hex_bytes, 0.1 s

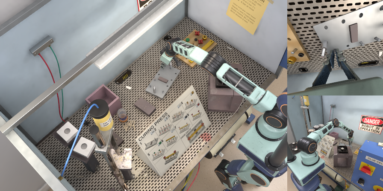R -32 1693 1214, -25 95 19, -56 2 -83, 9. Base. Camera 1746, -8 86 51, 100 9 0

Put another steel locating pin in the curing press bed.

803800807800800800FF4800800800
